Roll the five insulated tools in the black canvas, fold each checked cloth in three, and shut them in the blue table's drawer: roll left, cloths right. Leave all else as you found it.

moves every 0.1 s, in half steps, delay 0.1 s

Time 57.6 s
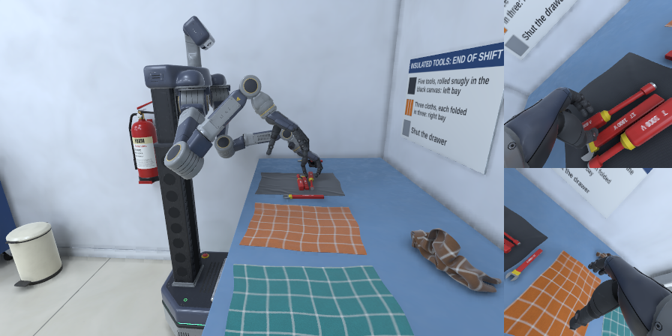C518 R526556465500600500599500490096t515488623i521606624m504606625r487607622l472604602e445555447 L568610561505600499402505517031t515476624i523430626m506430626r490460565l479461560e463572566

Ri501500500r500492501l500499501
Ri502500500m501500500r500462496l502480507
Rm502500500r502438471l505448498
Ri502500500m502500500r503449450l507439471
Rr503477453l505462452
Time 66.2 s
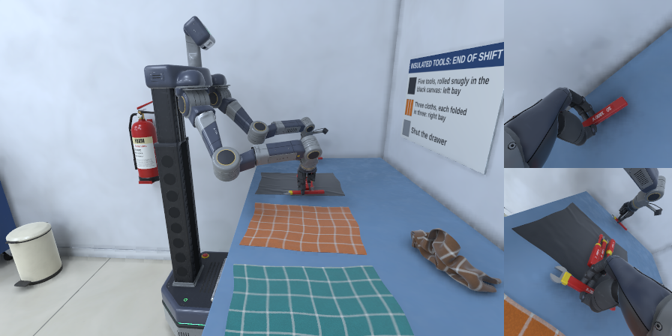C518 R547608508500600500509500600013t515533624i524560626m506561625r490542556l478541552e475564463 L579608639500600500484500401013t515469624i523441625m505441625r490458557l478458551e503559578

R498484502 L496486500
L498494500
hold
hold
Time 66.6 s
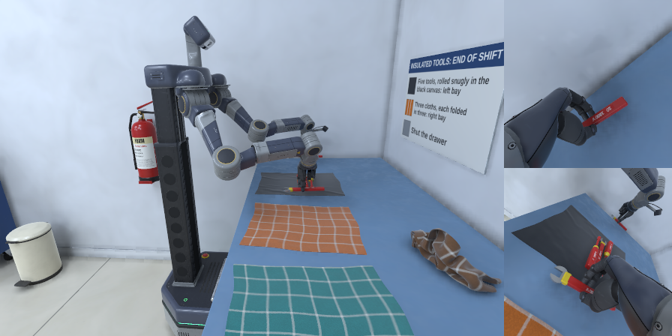C518 R547606509500600500509500600013t515533624i524560626m506561625r490542556l478541552e475563463 L579606639500600500484500401013t515469624i523441625m505441625r490458556l478458550e503557577

L496496494500506500500
L494492486500510500500
L492488474500516500500
L490486464500522500500
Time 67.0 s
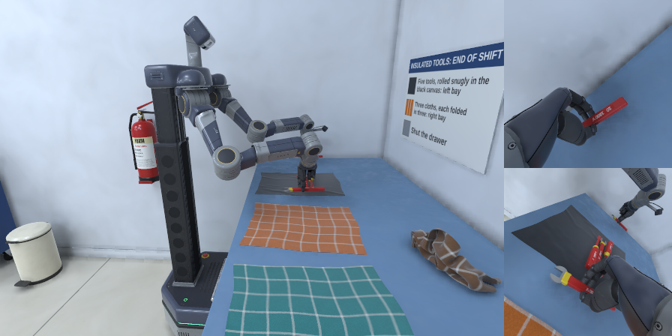C518 R548606509500600500509500600013t515533624i524560626m506561625r490542556l478541552e476563463 L578605637500600500478500402013t515469624i523441625m505441625r490458556l478458550e502558576

L488484452500526500500
L486484446500530500500
L486484442500532500500e462502468
L486484442498534500500
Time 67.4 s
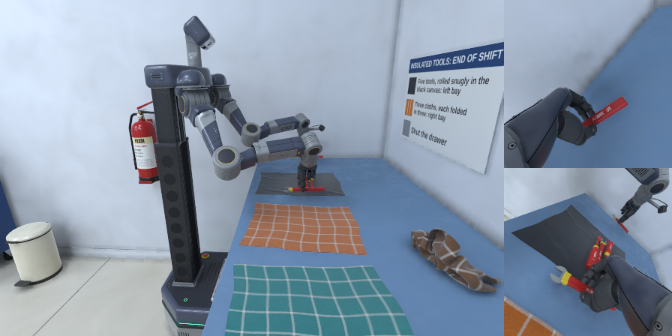C518 R547606509500600500509500600013t515533624i524560626m506561625r490542556l478541552e476563463 L576601626500600501458501409013t515469624i523441625m505441625r490458556l478458550e494560570

L486486440498534500500
L484490440500532500500
L484492440500532500500
L486492440500534500500
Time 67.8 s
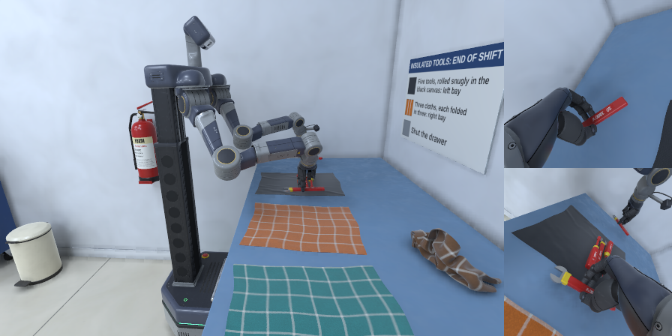C518 R547606509500600500509500600013t515533624i524560626m506561625r490542556l478541552e476563463 L573599612500600500436500423013t515469624i523441625m505441625r490458556l478458550e485561564

L486496438500534500500e464504484
L484498438498532500500
L482498432498532500500
L480500428500534500500
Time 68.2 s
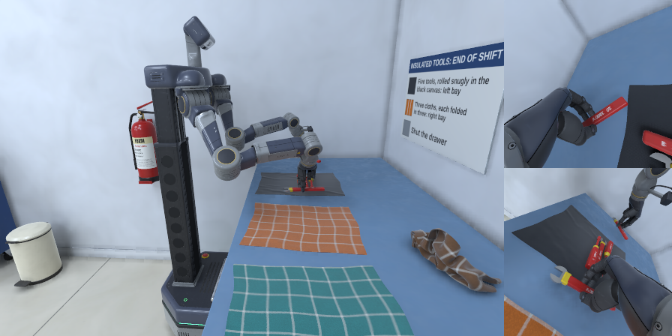C518 R547606509500600500509500600013t515533624i524560626m506561625r490542556l478541552e476563463 L570598598500600500419500441013t515469624i523441625m505441625r490458556l478458550e476563561

L480502422500534500500
L478504420498532500500e464504494
L478506420498532500500e466502494
L478506422500534500500e468504498
